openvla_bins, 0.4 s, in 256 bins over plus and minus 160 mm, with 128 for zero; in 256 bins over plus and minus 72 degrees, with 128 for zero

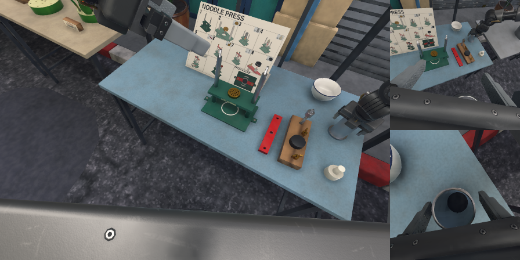R 612 -23 719, 34 26 91, 61 68 -42, 90. L -20 -163 281, 69 5 72, 45 75 -48, 110. Base. Camera 668, 0 -52 -85

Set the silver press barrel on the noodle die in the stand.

129 129 131 128 128 128 208 128 128 128 128 128 128 255 128 128 128
